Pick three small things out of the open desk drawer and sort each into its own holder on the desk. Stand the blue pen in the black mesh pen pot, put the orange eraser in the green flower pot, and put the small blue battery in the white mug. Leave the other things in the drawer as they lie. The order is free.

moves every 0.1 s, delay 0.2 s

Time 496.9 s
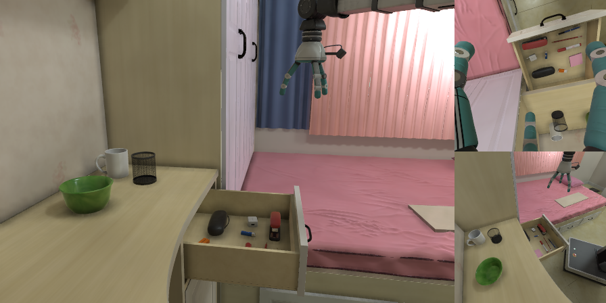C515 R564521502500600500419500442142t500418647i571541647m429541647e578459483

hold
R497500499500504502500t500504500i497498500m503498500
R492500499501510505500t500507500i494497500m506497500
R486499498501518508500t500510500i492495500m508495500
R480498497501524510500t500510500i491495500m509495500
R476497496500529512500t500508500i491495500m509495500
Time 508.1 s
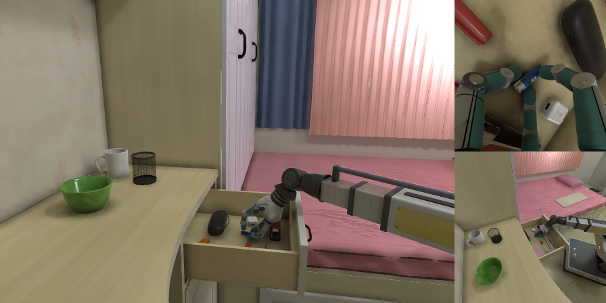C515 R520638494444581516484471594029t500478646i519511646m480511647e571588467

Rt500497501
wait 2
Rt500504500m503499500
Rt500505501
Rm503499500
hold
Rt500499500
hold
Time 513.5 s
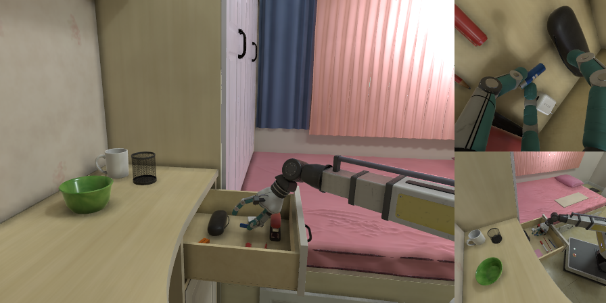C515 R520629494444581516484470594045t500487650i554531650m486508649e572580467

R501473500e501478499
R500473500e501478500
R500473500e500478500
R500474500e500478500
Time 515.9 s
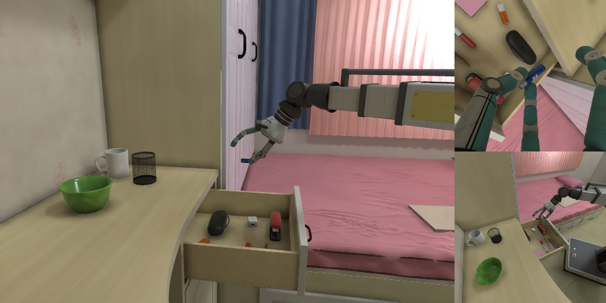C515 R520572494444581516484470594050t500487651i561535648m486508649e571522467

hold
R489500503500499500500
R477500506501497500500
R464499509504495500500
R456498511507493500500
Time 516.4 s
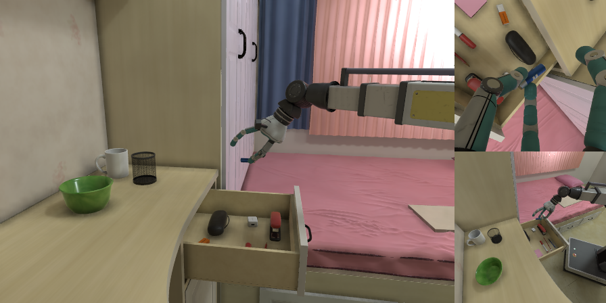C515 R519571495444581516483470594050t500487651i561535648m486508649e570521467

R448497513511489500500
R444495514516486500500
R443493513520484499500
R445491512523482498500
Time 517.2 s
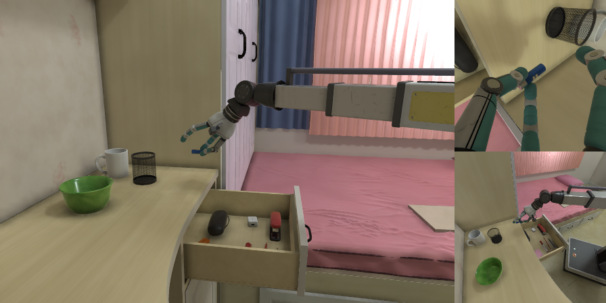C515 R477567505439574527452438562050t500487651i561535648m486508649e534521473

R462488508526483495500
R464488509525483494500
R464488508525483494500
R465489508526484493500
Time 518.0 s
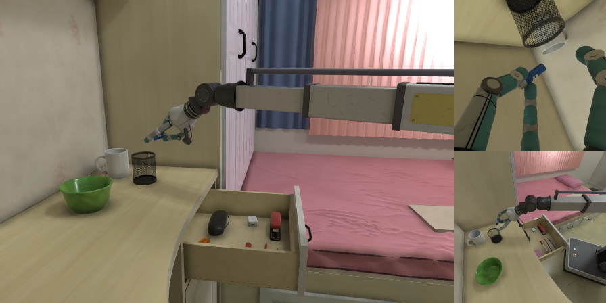C515 R445557513432558545429434477050t500487651i561535648m486509649e507522473

R466496508524485486500
R465498508523486485500
R464500508522486484500
R463501509521486483500
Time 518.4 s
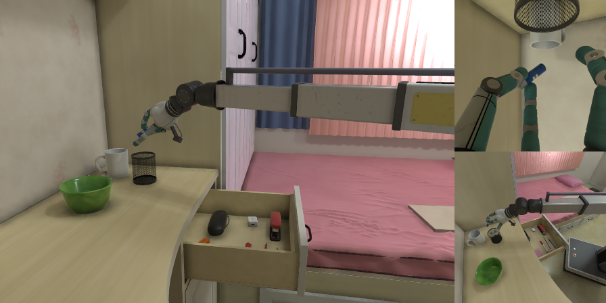C515 R430555517432554549428462442050t500487651i561535648m486509649e493521474

R462502509519488484500
R463502509516490486500
R467503508510493490500
R473503507505496494500
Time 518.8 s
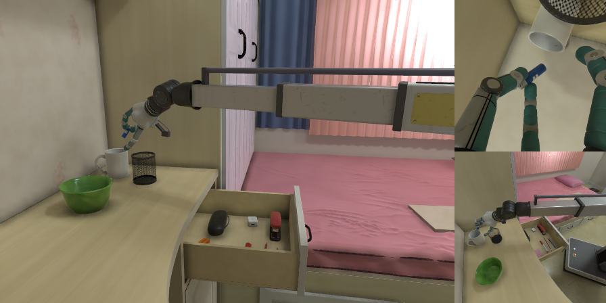C515 R414555520435555553437500422050t500487651i561535648m486509649e476521476

R480503505502498497500
R486502503500500499500
R493501501
R498499500
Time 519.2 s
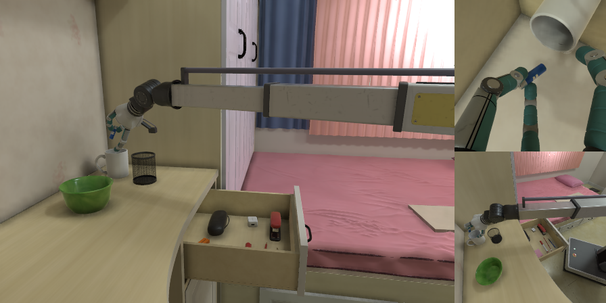C515 R402556524437557553444515419050t500487651i561535648m486509649e463522479

hold
hold
R501503500500500497500
R502506499501500494500
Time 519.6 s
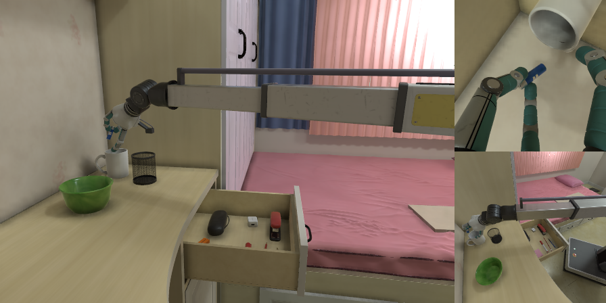C515 R400557524437557554443514419050t500487651i561535648m486509649e461522480

R503508498501500492500
R503508498501500491500
R503508499501501491500
R503506499501501493500
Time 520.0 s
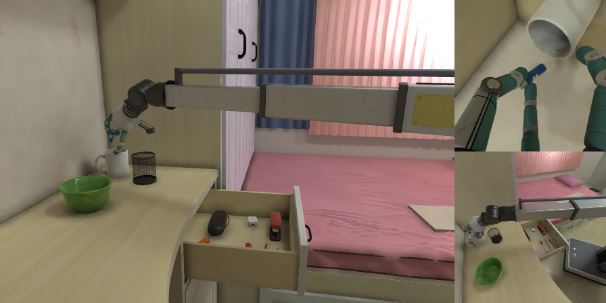C515 R402559523443561554445520419050t500487651i561535648m486509649e459522479

R503504500500501496500
hold
hold
hold
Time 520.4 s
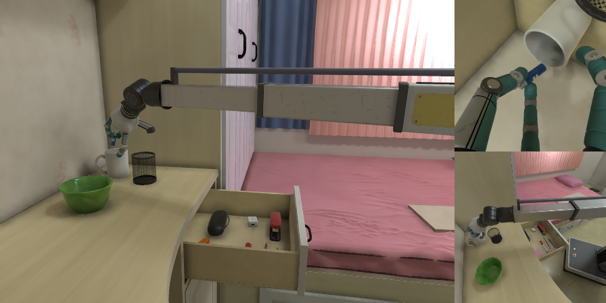C515 R403562523449566555446525420050t500487651i561535648m486509649e456521478

R500500500
R500505500e500505500
R500513500e500514500
R500521500e500520500
R500524500e500523500
R500523500e500523500
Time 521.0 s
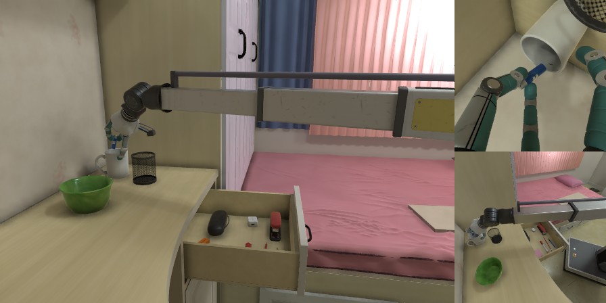C515 R403565523449566555446525420050t500487651i561535648m486509649e456524478

R500516500e500517500
R500507500e500508500
hold
hold
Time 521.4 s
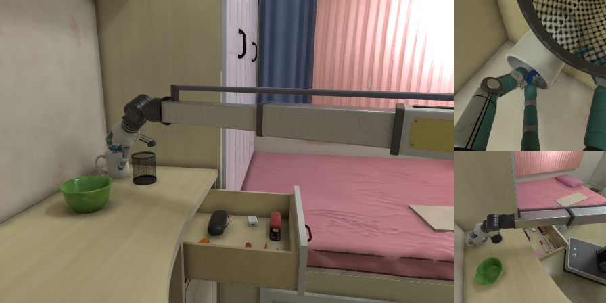C515 R403574523449566555446525420050t500487651i561535648m486509649e456533478

hold
Rt500502499i505503499m501498499
Rt500495500m496502500
hold
Rt500495499m496502499
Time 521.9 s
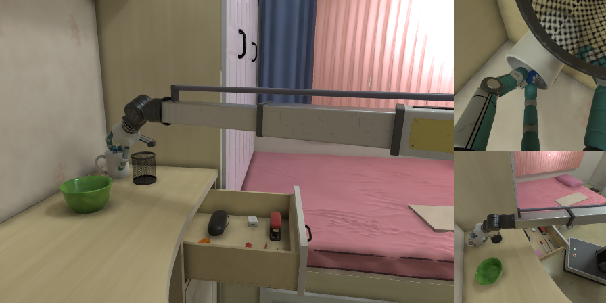C515 R403574523449566555446525420053t500487651i563537648m486509649e456533478

Rt500496499m497502499
Rt500496499m497501499
Rt500496499
Rt500496499m499500499
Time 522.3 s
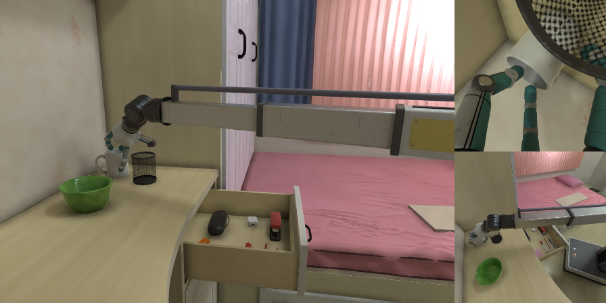C515 R403574523449566555446525420062t500481650i566538647m482511648e456533478

Rt500497499m500500499
Rt500499498m500500499
hold
hold
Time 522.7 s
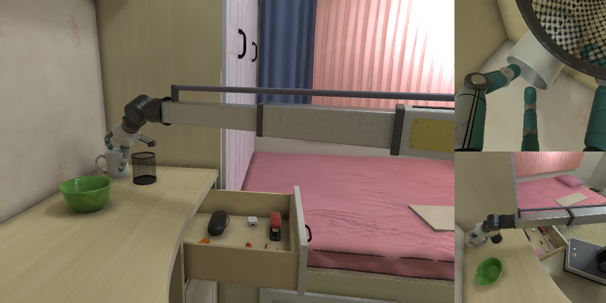C515 R403574523449566555446525420065t500477648i566538647m481511647e456533478

hold
hold
hold
hold
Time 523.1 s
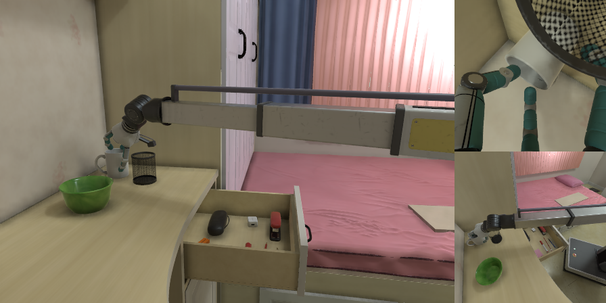C515 R403574523449566555446525420065t500477647i566538647m481511647e456533478

hold
hold
hold
hold
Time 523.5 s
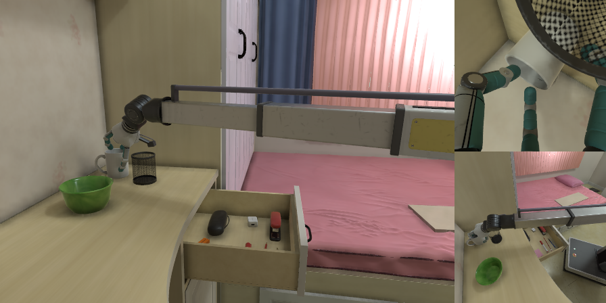C515 R403574523449566555446525420065t500477647i566538647m481511647e456533478

R502494499501499505500
R503488499501498510500
R506483498499499515500
R507480497497501519500
R509478496495503521500
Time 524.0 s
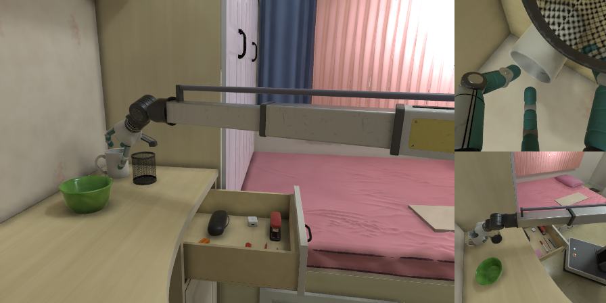C515 R403570523442560555445520419065t500477647i566538647m481511647e460533478

R509478496493504521500
R509479496491504521500
R509480496490504520500
R509482496490504518500
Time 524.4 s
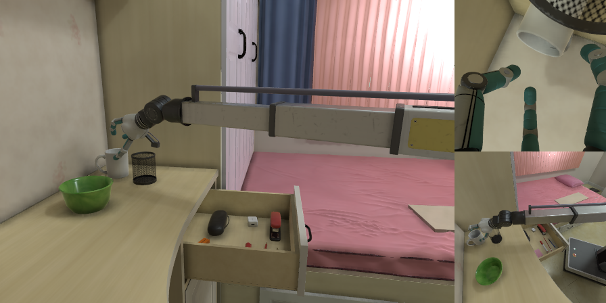C515 R406561521429545553439496421065t500477647i566538647m480511647e471533477

R507485496491504515500
R504491498494502509500
R501497499498501503500
R500499500
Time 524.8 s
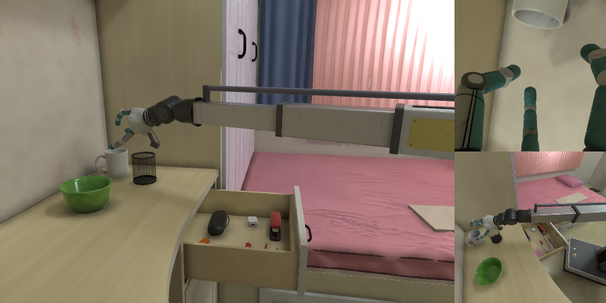C515 R410554519422534552438470427065t500477647i566538647m480511647e479533475

hold
R502500500500500500500t500495500m495503500
R511500495497501502500i497498500
R522500488495502504500i494496500
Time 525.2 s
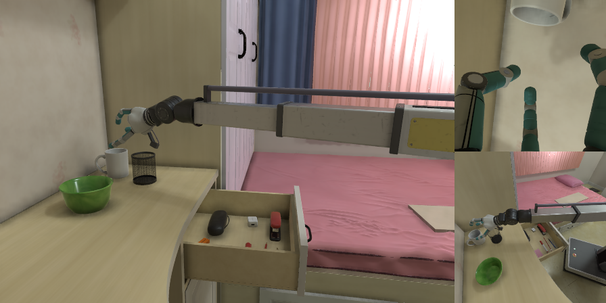C515 R410554519422533553438469428066t500477647i566538647m480511647e479533475

R534499481494503504500i491495500
R542500477493503504500i491495500
R549504474491503504500i491495500
R552509473487504503500i491495500
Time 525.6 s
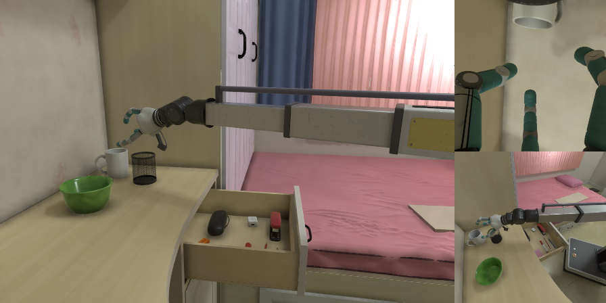C515 R420554513422533553438461432066t500472647i558533647m476514647e488533471

R549523474479506499500i491495500
R543537478471507495500i491495500
R537544482465506492500i491495500
R534544483462505491500i491495500
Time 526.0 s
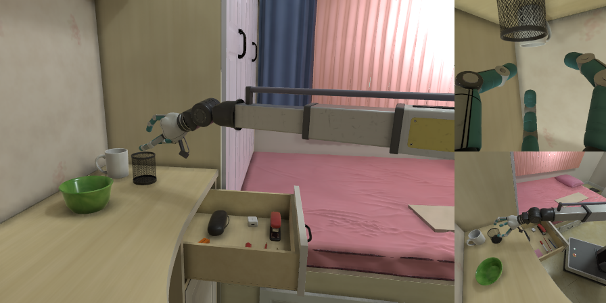C515 R442561502425545549434445449058t500472647i547527647m476514647e507533461

R533539484461505491500i490494500
R533531485460503491500i490494500
R534521485460501492500i490494500
R536511484460500493500i490494500
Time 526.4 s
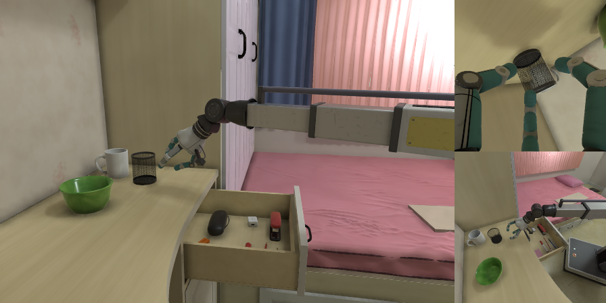C515 R456578494435573521424436488050t500472647i536521647m476514647e516533466

R541499481460498494500t500503498i496498498m504498498
R545488480462496496500t500499500i496498500m500500499
R544484480470497498500t500499500i498499500m499500500
R539486481479498499500m498501501
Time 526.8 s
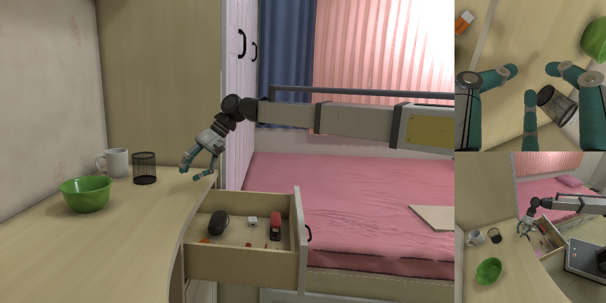C515 R473581485442578475419447523040t500473646i527515646m477513646e526533482

R530491485488500499500
R521496490494500499500
R510499495
R503500499500500500500
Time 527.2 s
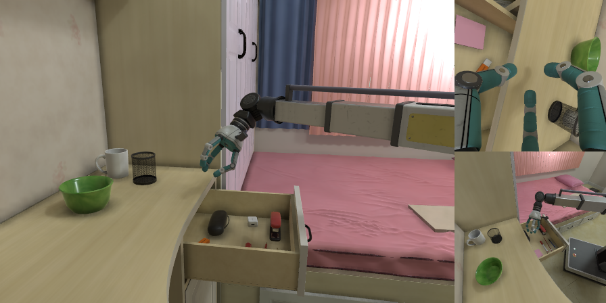C515 R488576477444569455417456535041t500472646i525514647m475514647e539533488

hold
hold
hold
R499503500
R500507500e500508500
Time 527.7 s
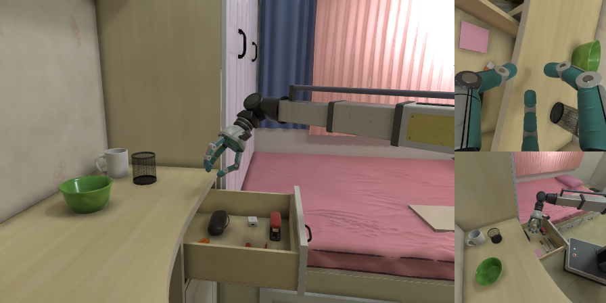C515 R490576476444569454417456535041t500472646i525514647m475514647e542533487

R500513500e500513500
R500518500e500518500
R500523500e499521499
R500527500e498523499
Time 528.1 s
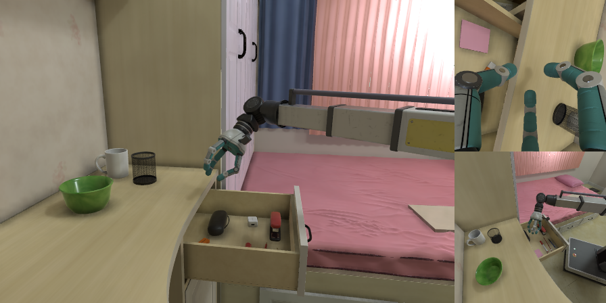C515 R490579476444569454417456535041t500472646i525514647m475514647e542536487

R500529500e498523498
R500528500e498522499
R500526500e499522500
R500526500e499522500
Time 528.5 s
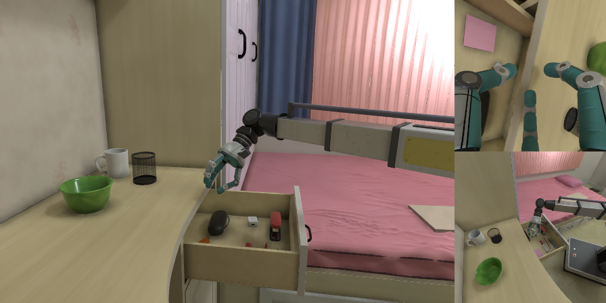C515 R490590476445570455417457535041t500472646i525514647m475514647e541546487

R500526500e499522500
R500526500e500522500
R500526500e500522500
R500525500e500522500
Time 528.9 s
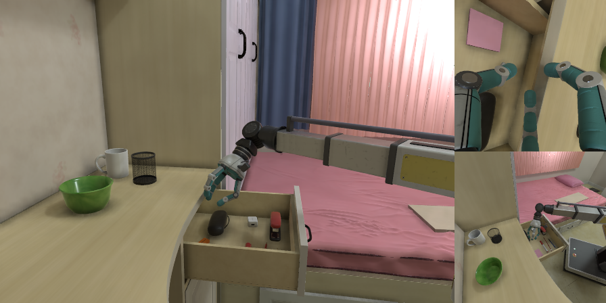C515 R490600476445570455417457535041t500472646i525514647m475514647e541556487

R500526500e500522500
R500526500e500522500
R500526500e500522500
R500526500e500522500
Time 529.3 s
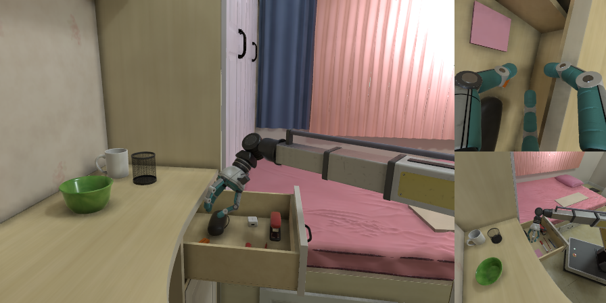C515 R490610476445570455417457535041t500472646i525514647m475514647e541566487

R500525500e500522500
R500526500e500522500
R500526500e500522500
R500524500e500522500
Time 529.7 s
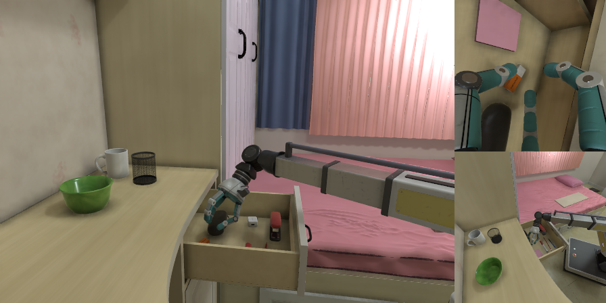C515 R489620476445570455417457535041t500472646i525514647m475514647e541576487

R500521500e502522501
R501516500e502518501
R501509500e501510501
R500502500
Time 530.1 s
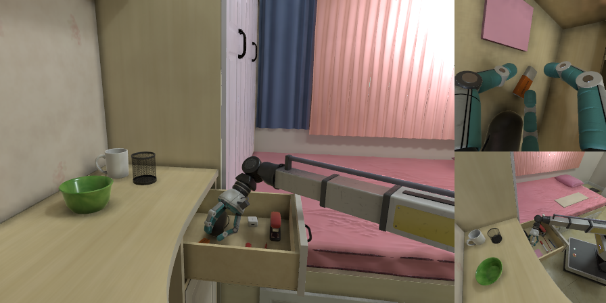C515 R489629476444569454417456535041t500472646i525514647m475514647e541586487

hold
hold
hold
R496501501
R491501503
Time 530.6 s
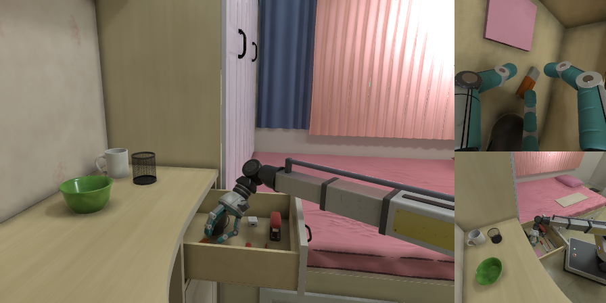C515 R489631476444569454417456535041t500472646i525514647m475514647e542588487

R485502504501500499500
R483502504
R485502504501500499500
R489502504
